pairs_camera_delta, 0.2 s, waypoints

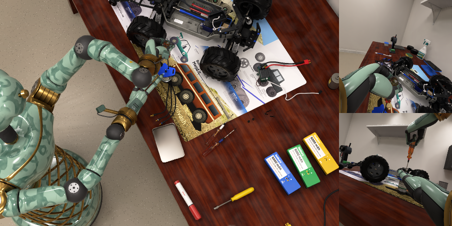R -98 -80 1821, 3 -43 90, 75 -59 -31, 25, tips 46 87 63, 22 120 81, 4 129 86. L 4 -205 1662, 74 -19 65, 56 70 -44, 0, tips 13 -35 103, 15 -41 103, 6 -39 51. Camera 2443, -2 -36 -93

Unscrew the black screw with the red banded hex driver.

R: position x=+0 y=+0 z=+2 rotation rx=-0.2 ry=-0.4 rz=+0.1 grip=-2 thumb thumb_x=+0 thumb_y=+0 thumb_z=+0 index index_x=+0 index_y=+0 index_z=+0 middle middle_x=-2 middle_y=-4 middle_z=+5 | L: position x=+2 y=+0 z=+1 rotation rx=+0.1 ry=-0.1 rz=+0.0 thumb thumb_x=+4 thumb_y=-32 thumb_z=-20 index index_x=+5 index_y=+23 index_z=-15 middle middle_x=+0 middle_y=+1 middle_z=+1
